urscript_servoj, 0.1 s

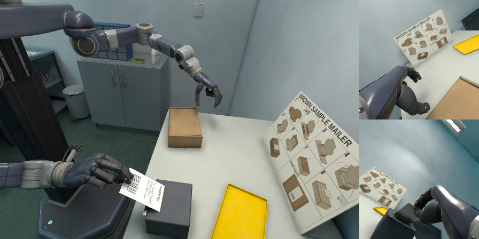R joints 82 72 -135 113 -78 -58 137, 504 -241 935, 89 12 -43, 43 5 90, 0, tips 15 42 124, 23 52 126, 7 53 125, -10 41 58, -21 41 53. L joints 49 94 -98 78 83 -38 34, 652 220 942, 12 -22 -97, -99 8 -14, 64, tips 15 -8 125, 24 -86 125, 7 -87 125, -10 -40 66, -22 -39 59. Torso joints 519. Base. Camera 684 -488 1319, -17 81 -56, 97 25 6
servoj([1.4255, 1.2590, -2.3477, 1.9725, -1.3589, -1.0043, 2.3893]) # right
rq_move(255) # right
set_thumb([0.015, 0.042, 0.124]) # right
set_index([0.023, 0.052, 0.126]) # right
set_middle([0.007, 0.053, 0.125]) # right
set_ring([-0.010, 0.041, 0.058]) # right
set_little([-0.021, 0.041, 0.053]) # right
servoj([0.8507, 1.6393, -1.7099, 1.3581, 1.4474, -0.6571, 0.5923]) # left
rq_move(86) # left
set_thumb([0.015, -0.008, 0.125]) # left
set_index([0.024, -0.086, 0.125]) # left
set_middle([0.007, -0.087, 0.125]) # left
set_ring([-0.010, -0.040, 0.066]) # left
set_little([-0.022, -0.039, 0.059]) # left
set_torso([0.519])
set_base([0.000, 0.000, 0.0000])

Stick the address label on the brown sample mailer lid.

servoj([1.4735, 1.2901, -2.3553, 2.0404, -1.3805, -1.0191, 2.3854]) # right
set_thumb([0.017, 0.056, 0.118]) # right
set_index([0.021, 0.043, 0.122]) # right
set_middle([0.006, 0.046, 0.122]) # right
set_ring([-0.010, 0.041, 0.056]) # right
set_little([-0.021, 0.041, 0.051]) # right
set_little([-0.021, -0.039, 0.060]) # left
